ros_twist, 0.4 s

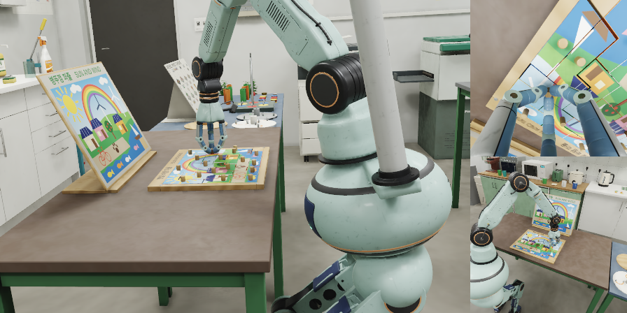R 318 -344 32, 2 -3 -100, -17 98 -4, 6, tips 0 -11 146, 9 5 146, -10 6 146. Base. Camera 96 1158 402, 10 -96 -26, -99 -9 -6

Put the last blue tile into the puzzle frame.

twist: {linear: {x: 0.000, y: 0.000, z: 0.000}, angular: {x: 0.00, y: 0.00, z: 0.00}}
gripper: {position: 0.006}
thumb: {thumb_x: 0.000, thumb_y: -0.041, thumb_z: 0.020}
index: {index_x: 0.047, index_y: 0.031, index_z: 0.033}
middle: {middle_x: -0.045, middle_y: 0.027, middle_z: 0.030}
cmd_vel: {linear: {x: 0.000, y: 0.000}, angular: {z: 0.000}}
